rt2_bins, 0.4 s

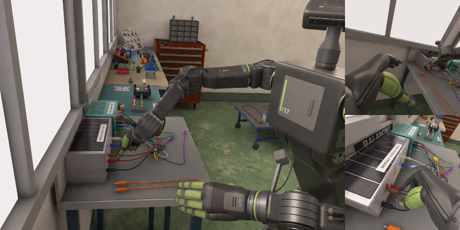R 638 -260 81, 44 -13 -89, -26 -97 1, 6, tips 15 32 124, 16 62 126, 7 43 71, -10 40 62, -22 39 57. L 527 163 191, -2 -85 -53, -96 17 -23, 96, tips 15 12 123, 21 -106 124, 4 -106 125, -13 -107 122, -28 -104 102. Base. Camera 833 653 602, -37 -86 -36, -92 38 6

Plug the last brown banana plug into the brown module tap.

0 127 127 128 128 128 128 240 128 128 128 128 128 128 127 129 130 128 129 130 128 128 130 128 128 128 128 128 128 0 128 128 128 128 128 128 128 128 128 128 128 128 128 128 128 128 128 128
